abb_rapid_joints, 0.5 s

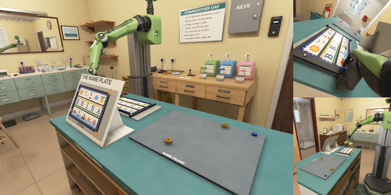R joints -50 63 56 30 69, 142 -629 14, 4 2 -100, 99 -11 4, 18, tips 17 23 107, 17 69 108, 6 44 68, -10 42 60. Torso joints 881. Base. Camera 1019 -1153 367, -65 69 -32, 74 67 -3
MoveAbsJ [-50.3,63.0,56.1,30.4,68.8], vmax, fine, tool0;
g_MoveTo 18.3;
Set_thumb [17.3,23.3,106.7];
Set_index [17.1,69.2,107.8];
Set_middle [6.5,43.9,67.8];
Set_ring [-9.8,41.7,59.8];
Set_torso [880.9];
Set_base [0.0,0.0,0.0];

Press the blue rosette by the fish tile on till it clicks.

MoveAbsJ [-51.3,64.4,54.7,34.6,71.9], vmax, fine, tool0;
g_MoveTo 17.6;
Set_thumb [17.1,23.9,106.3];
Set_index [17.0,69.8,107.8];
Set_middle [6.5,43.5,73.2];
Set_ring [-9.8,40.6,64.9];
